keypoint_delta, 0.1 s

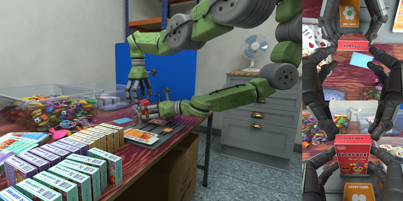R -26 212 804, -85 20 48, 49 0 87, 59, tips 18 -37 147, 18 38 147, -18 38 146, -18 -37 146. L -53 163 822, 3 100 -2, -54 0 -84, 66, tips 18 41 146, 18 -41 146, -18 -41 147, -18 41 146. Base. Camera 269, 0 20 98, 100 -1 0

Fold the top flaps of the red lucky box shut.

R500500500507500513492500487t500503500i500495500m500495499r500504500 L499500501506500507496500492t500495500i500505500m500505500r500495500 B500500500
